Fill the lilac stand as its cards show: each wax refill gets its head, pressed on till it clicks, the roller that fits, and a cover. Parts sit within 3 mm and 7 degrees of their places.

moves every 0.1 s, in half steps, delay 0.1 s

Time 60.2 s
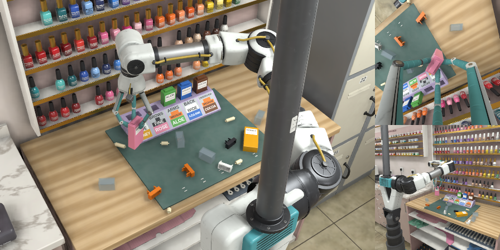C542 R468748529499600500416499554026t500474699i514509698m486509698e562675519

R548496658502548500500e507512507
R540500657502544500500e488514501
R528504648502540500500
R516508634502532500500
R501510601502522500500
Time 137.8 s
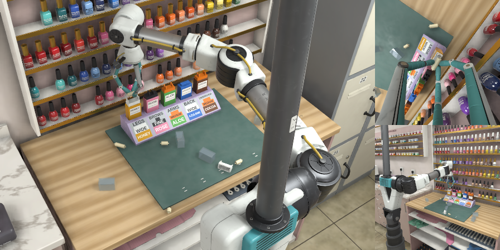C542 R461752565498600502445497583011t500485699i508507698m493507697e540684514

R500500498
R500508498
R500514500500500502500
R500518498
R500516498
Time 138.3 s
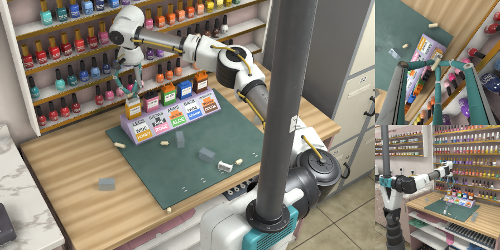C542 R461754566498600502445497583011t500485699i508507698m492507697e541685514

R500516496
R500514496
R500512496
R500508496
R500506496i498493498m503494499
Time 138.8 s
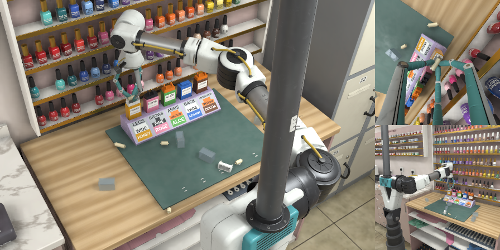C542 R461757566498600502445497583011t500485699i508507698m492507697e541687515

R500504496
hold
hold
Rt500505498i499497499m501497499
Rt500500501i499500500m499500500
Rt500499500i501500500
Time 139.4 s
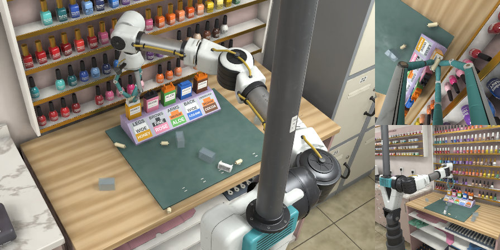C542 R461758566497600502445497583012t500484699i508507698m492507697e541687515

Rt500499500i502501500m498501500
Rt500498499i503501500m498501500
Rt500497500i503501500m497501500
hold
Rt500499500i504501501m495501501
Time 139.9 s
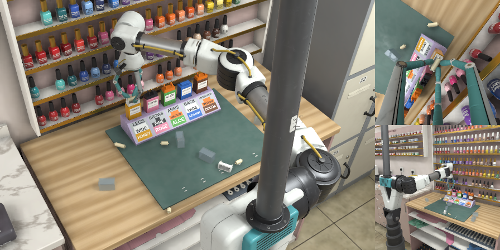C542 R461758566498600502445497583019t500480699i511509698m489508697e541688515

R500488496i505501501m495501501
R500474496i504501501m495501501
R505458492500510500500i503501501m497501501
R514448485500528500500e510472501
R525454474500556500500e533468510
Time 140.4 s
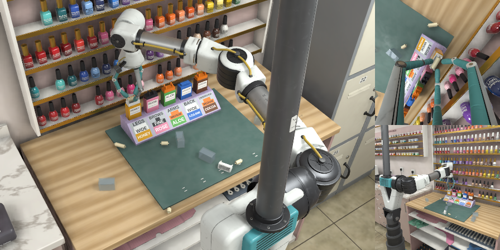C542 R461754566498600502447497585027t500480699i517510699m483510699e542685515

R536472464498582502500e556472518
R545492457496600502500e570482522
R547508455496610502500e568490521
R549522453496614502500e566492519
R547530453496616502500
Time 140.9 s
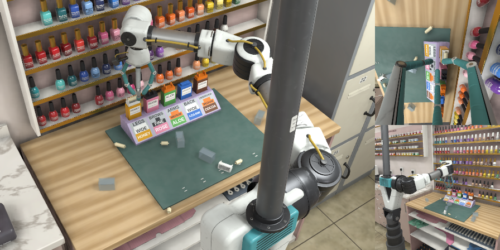C542 R469751559498600502509498600027t500480699i517510699m483510699e557680519

R547536453496616502500
R549544451496616500500
R549556453496614500500e553508512
R549566453496614500500e551508509
R540564460498598500500
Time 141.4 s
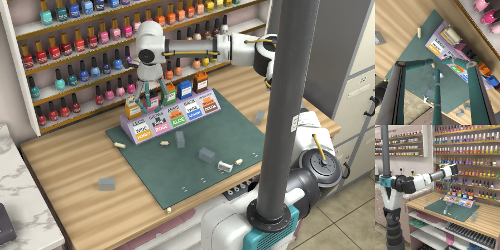C542 R480761549499600501580500559027t500480699i517510699m483510699e570680522

R527550471498570500500
R516536482498542500500e510508503
R509530489500526500500
R500530480498518500500
R499530476498516500500e453400465
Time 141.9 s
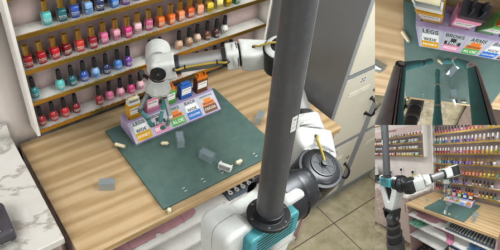C542 R485771544500600501598500520027t500480699i517510699m483510699e574681523

R507526487500518500500e426350442
R514516501502522500500e423344431
R519516508504524500500e441400445
R515528506502518500500e457458469
R510534501500512500500e465486484
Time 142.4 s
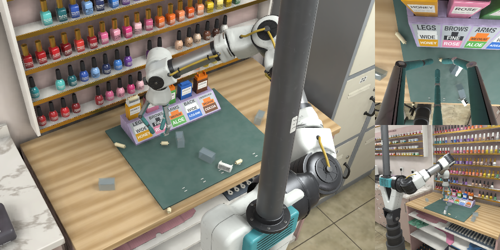C542 R486777542499600500600501507027t500480699i517510699m483510699e561657512

R504524498
hold
hold
hold
hold
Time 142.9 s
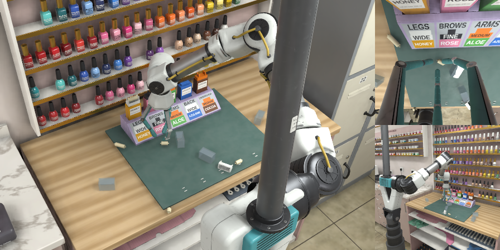C542 R487781543499600500600501503027t500480699i517510699m483510699e558657511

R500512496502498498500
R502528496
R502540496500496498500
R500542496e481528508
R500536496e482518502
R500524496t500502500i498499500m502499500e484512500
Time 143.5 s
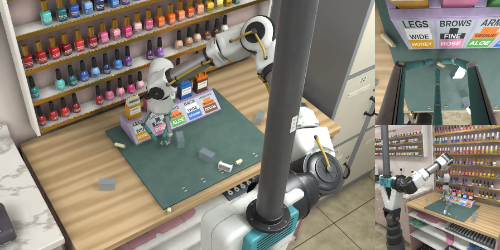C542 R487788543500600500600500505027t500480699i517510699m483510699e555660512

R498510498t500504500i496498500m504498500e490512503
R500504498t500504500i496498500e498510504
Rt500504500i496498500m503498500e500506502
Rt500501500
Rt500502499i497498499m503498499
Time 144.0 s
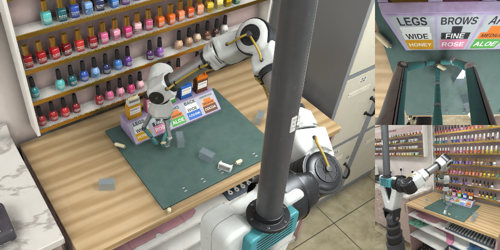C542 R487791543500600500600500505017t500485699i513508699m487508699e554661511

Rt500502499i497498499m503498499
Rt500502500
hold
hold
hold
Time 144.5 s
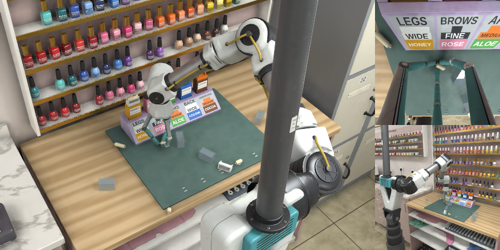C542 R487791542500600500600500505014t500487699i512506699m487506699e553661511

hold
R500494498
R500486498
R500470498
R504444504502496500500
R508418517504490500500
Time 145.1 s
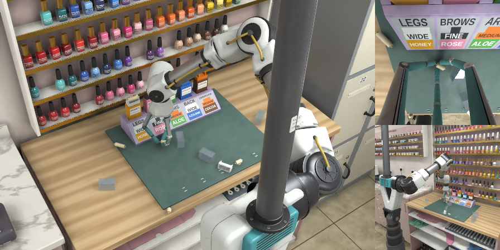C542 R488786543500600501600500505014t500487699i512506699m487506699e555658511

R516396536506478503500e565482509
R522384557510466503500e594508526
R528384577512458503500e610540540
R528388594514454501500e592552538
R523400609514452501500
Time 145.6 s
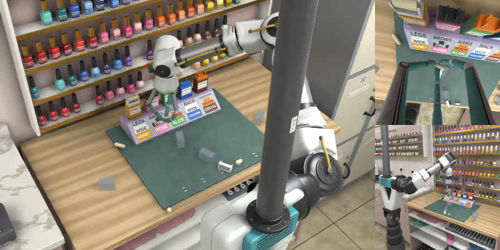C542 R492764556497600507596501529014t500487699i512506699m487506699e573660515

R512412614514454499500e518538518
R498436610512462499500e490542515
R487460599510472499500
R482482575508482499500
R483494548
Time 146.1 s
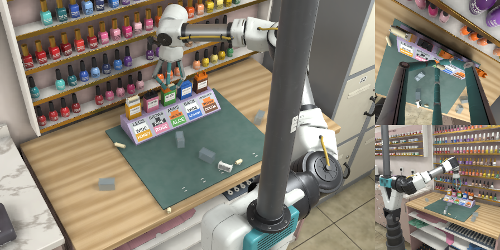C542 R491751580495599513585498553014t500487699i512506699m487506699e572667519

R488498523
hold
hold
hold
hold
R498502500
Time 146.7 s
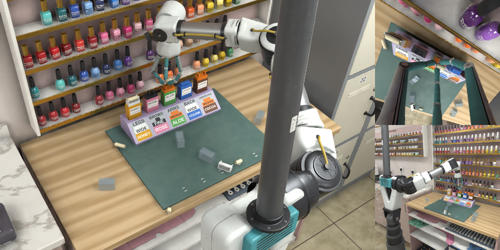C542 R490752583494599515584497554014t500487699i512506699m487506699e569669519

R498508504500500502500
R498514504
R500516500
R500516498
R500514496
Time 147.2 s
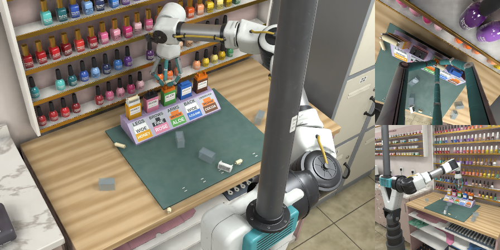C542 R490755584494599514584498554014t500487699i512506699m487506699e569671519

R500512496
R500510496
R500508498
R498506498
hold
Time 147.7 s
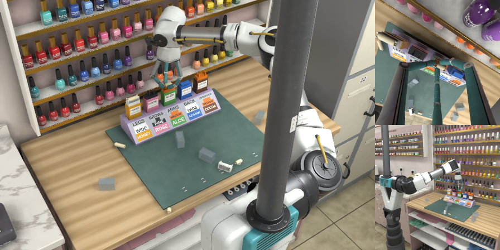C542 R490757584494599514584498554014t500487699i512506699m487506699e569672520

hold
R500498496
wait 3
Rt500499500i498500500m502500500
Rt500496500i501502500m499502500
Rt500493500i505503500m496504500
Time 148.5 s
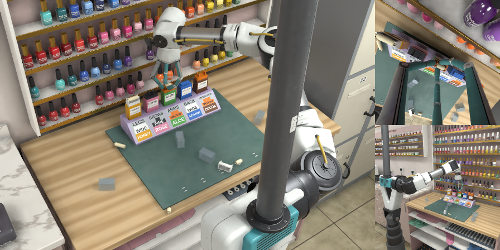C542 R490758584494599514584498554015t500486699i512506699m487506699e569672520

Ri506504500m495504500
Rt500496501
hold
R500490496
R500476496
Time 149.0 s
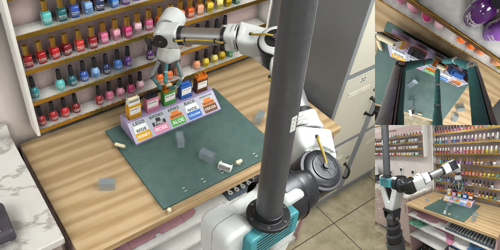C542 R490758584494599514584498554029t500479700i518510699m482510699e569672520

R499464488502498500500t500501499
R501454476500494500500t500504499i497498499m503498499
R502458446500488498500t500503500i499499500m501499500e523470492
R506472410498480496500t500501500i498499500m501499500e537466492
R507490376499474494500t500501500i497499500m502499500e549466491
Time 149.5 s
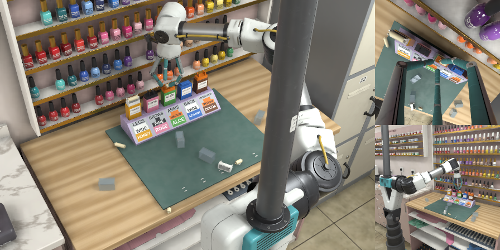C542 R490750577493599514581497559024t500482699i516509699m484509699e573667518

R508504354497468494500i500501500m500500501e549474493
R508514346495466493500t500503500i498499500m502499500e545482495
R507522342495464493500t500500501i500500501m500500501e537488496
R507528342495464493500t500499500e531490495
R507532342495464493500e518496498
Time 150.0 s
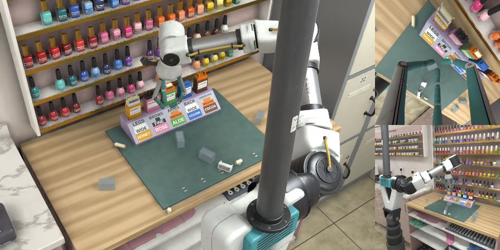C542 R492754545495599511563495577022t500483700i515509700m485509700e583661517

R509534342495464493500e508494497
R509536342495464493500
R509538344494466495500
R508540346492466495500
R508544348492466495500e470502501
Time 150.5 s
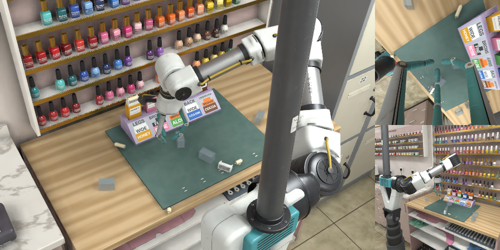C542 R494762512497600507541495591022t500483699i515509700m484509700e583660516

R506548346492464495500e458500500
R506552348494466495500
R508556350494466495500
R507558360494468497500
R507560376494472497500
